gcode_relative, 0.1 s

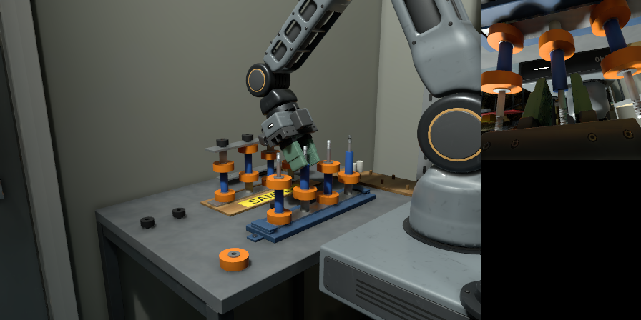R 335 51 982, -54 0 -84, 0 -100 0, 27. Base. Camera -170 634 1182, 75 -62 -25, -64 -77 -3

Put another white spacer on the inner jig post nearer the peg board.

G91 G1 X0.2 Y-0.4 Z19.3 A0.0 B0.0 C1.9 S29.7
